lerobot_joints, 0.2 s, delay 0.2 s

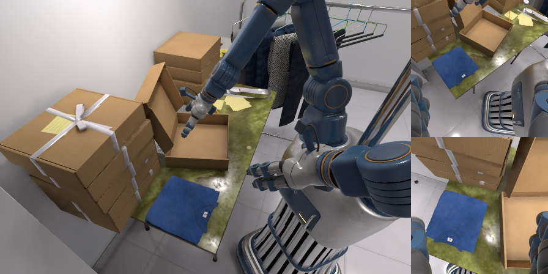R joints 14 11 1 128 90 -21 3, 462 -333 397, 52 -22 -83, -48 -88 -7, 115, tips 0 -72 116, 15 71 117, -15 70 117. L joints -15 2 -11 119 34 58 -3, 369 55 551, 5 -75 -67, -98 -15 10, 115, tips 0 72 116, 15 -71 117, -15 -71 117. Torso joints 314. Camera 634 289 931, -25 -67 -70, -93 37 -2
{"right_j1.pos": 14.3, "right_j2.pos": 11.0, "right_j3.pos": 0.9, "right_j4.pos": 127.8, "right_j5.pos": 89.9, "right_j6.pos": -20.9, "right_j7.pos": 2.5, "right_grip.pos": 100, "right_thumb_x.pos": 0.0, "right_thumb_y.pos": -71.8, "right_thumb_z.pos": 115.7, "right_index_x.pos": 15.3, "right_index_y.pos": 70.5, "right_index_z.pos": 117.4, "right_middle_x.pos": -15.3, "right_middle_y.pos": 70.5, "right_middle_z.pos": 117.4, "left_j1.pos": -15.5, "left_j2.pos": 2.4, "left_j3.pos": -10.8, "left_j4.pos": 119.3, "left_j5.pos": 34.0, "left_j6.pos": 57.8, "left_j7.pos": -2.9, "left_grip.pos": 100, "left_thumb_x.pos": 0.0, "left_thumb_y.pos": 72.0, "left_thumb_z.pos": 115.6, "left_index_x.pos": 15.2, "left_index_y.pos": -70.7, "left_index_z.pos": 117.3, "left_middle_x.pos": -15.2, "left_middle_y.pos": -70.7, "left_middle_z.pos": 117.3, "t1.pos": 314.4}

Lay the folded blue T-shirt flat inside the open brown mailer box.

{"right_j1.pos": 10.9, "right_j2.pos": 11.9, "right_j3.pos": 2.5, "right_j4.pos": 129.5, "right_j5.pos": 92.2, "right_j6.pos": -29.5, "right_j7.pos": 6.3, "right_grip.pos": 100, "right_thumb_x.pos": 0.0, "right_thumb_y.pos": -71.6, "right_thumb_z.pos": 115.8, "right_index_x.pos": 15.3, "right_index_y.pos": 70.4, "right_index_z.pos": 117.4, "right_middle_x.pos": -15.3, "right_middle_y.pos": 70.4, "right_middle_z.pos": 117.4, "left_j1.pos": -15.5, "left_j2.pos": 2.3, "left_j3.pos": -10.7, "left_j4.pos": 119.2, "left_j5.pos": 33.9, "left_j6.pos": 57.9, "left_j7.pos": -2.9, "left_grip.pos": 100, "left_thumb_x.pos": 0.0, "left_thumb_y.pos": 72.0, "left_thumb_z.pos": 115.6, "left_index_x.pos": 15.2, "left_index_y.pos": -70.7, "left_index_z.pos": 117.3, "left_middle_x.pos": -15.2, "left_middle_y.pos": -70.7, "left_middle_z.pos": 117.3, "t1.pos": 314.3}
